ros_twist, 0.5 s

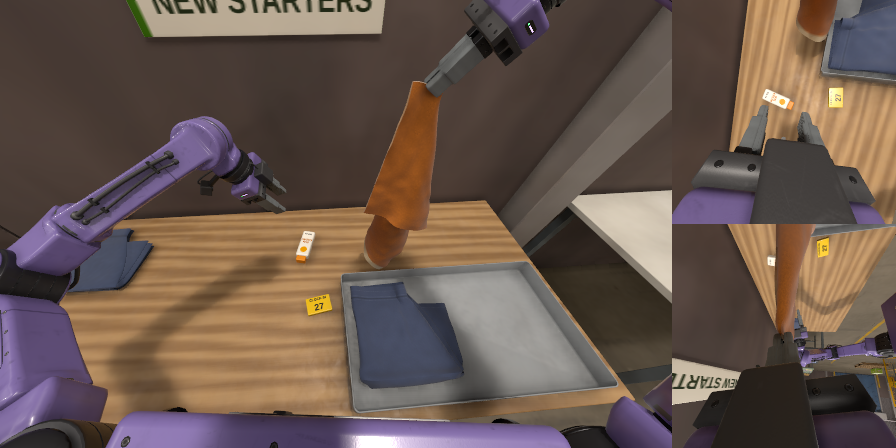R 537 -148 613, 12 59 -80, -97 -9 -21, 3. L 538 157 353, 27 -40 -88, -96 -9 -26, 44. Base. Camera 128 2 735, 66 2 -75, 3 -100 0

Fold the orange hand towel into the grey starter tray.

right_twist: {linear: {x: 0.000, y: 0.000, z: 0.000}, angular: {x: 0.00, y: 0.00, z: 0.00}}
right_gripper: {position: 0.000}
left_twist: {linear: {x: 0.000, y: 0.000, z: 0.000}, angular: {x: 0.00, y: 0.00, z: 0.00}}
left_gripper: {position: 0.044}
cmd_vel: {linear: {x: 0.000, y: 0.000}, angular: {z: 0.000}}
